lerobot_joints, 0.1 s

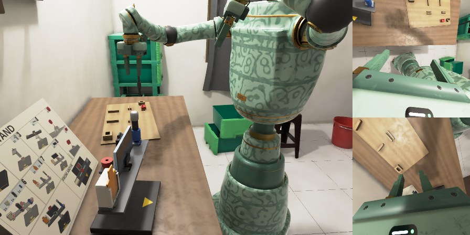R joints 84 26 -61 74 124 -138 44, 572 -188 1076, 2 0 -100, -78 63 -1, 39. L joints 107 42 -63 131 -107 106 29, 337 86 1230, 21 -38 -90, -55 -81 22, 110. Torso joints 366. Base. Camera 808 808 1302, -36 -84 -39, -92 40 0
{"right_j1.pos": 83.8, "right_j2.pos": 25.7, "right_j3.pos": -61.3, "right_j4.pos": 73.6, "right_j5.pos": 124.4, "right_j6.pos": -138.4, "right_j7.pos": 43.9, "right_grip.pos": 36, "left_j1.pos": 107.2, "left_j2.pos": 42.2, "left_j3.pos": -63.0, "left_j4.pos": 131.1, "left_j5.pos": -107.4, "left_j6.pos": 106.1, "left_j7.pos": 28.8, "left_grip.pos": 100, "t1.pos": 366.3, "forward.pos": 0.0, "left.pos": 0.0, "turn_left.pos": 0.0}

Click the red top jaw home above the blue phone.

{"right_j1.pos": 76.6, "right_j2.pos": 35.7, "right_j3.pos": -54.6, "right_j4.pos": 88.7, "right_j5.pos": 120.1, "right_j6.pos": -135.9, "right_j7.pos": 32.4, "right_grip.pos": 55, "left_j1.pos": 107.2, "left_j2.pos": 42.2, "left_j3.pos": -63.0, "left_j4.pos": 131.1, "left_j5.pos": -107.5, "left_j6.pos": 106.1, "left_j7.pos": 28.8, "left_grip.pos": 100, "t1.pos": 366.3, "forward.pos": -0.1, "left.pos": -0.2, "turn_left.pos": 0.0}
